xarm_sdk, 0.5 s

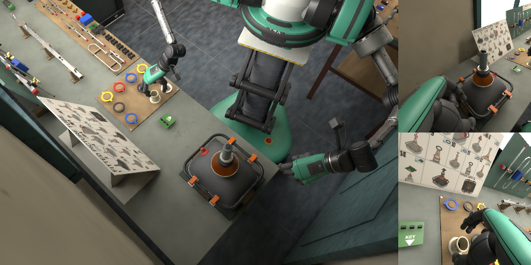R 359 -375 87, 2 4 -100, 61 -79 -2, 48, tips 15 15 124, 23 78 125, 6 78 126, -10 40 66, -22 39 59. L 512 197 266, -30 -37 -88, -78 62 1, 21, tips 15 -21 125, 15 -72 125, 6 -43 74, -10 -40 66, -21 -39 60. Base. Camera 932 95 1152, -40 -19 -90, -42 91 0
right.set_servo_cartesian([359.3, -374.8, 87.2, -178.6, -2.4, 37.5])
right.set_gripper_position(423)
right.move_thumb(15.3, 15.1, 124.4)
right.move_index(23.3, 77.7, 125.2)
right.move_middle(5.9, 78.0, 125.5)
right.move_ring(-9.6, 40.3, 65.7)
right.move_little(-21.6, 39.1, 59.4)
left.set_servo_cartesian([511.9, 197.4, 265.5, 179.5, -28.6, -128.1])
left.set_gripper_position(190)
left.move_thumb(15.0, -21.1, 124.7)
left.move_index(15.1, -71.9, 125.1)
left.move_middle(5.9, -43.2, 74.4)
left.move_ring(-9.7, -40.4, 66.1)
left.move_little(-21.4, -38.8, 59.6)
base.move(0.0, 0.0, 0.0)

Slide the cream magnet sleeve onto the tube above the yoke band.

right.set_servo_cartesian([347.7, -397.2, 76.7, -179.6, -0.3, 32.7])
right.set_gripper_position(427)
right.move_thumb(15.4, 14.8, 124.4)
right.move_index(23.3, 77.9, 125.2)
right.move_middle(5.9, 78.2, 125.6)
right.move_ring(-10.1, 40.4, 66.0)
right.move_little(-21.0, 38.8, 59.0)
left.set_servo_cartesian([512.1, 197.5, 265.4, 179.5, -28.6, -128.1])
left.set_gripper_position(189)
left.move_thumb(15.1, -20.8, 124.5)
left.move_index(14.9, -71.9, 125.0)
left.move_middle(5.7, -43.3, 73.8)
left.move_ring(-9.7, -40.5, 66.2)
left.move_little(-21.0, -39.3, 59.3)
base.move(0.1, 0.1, 0.0)
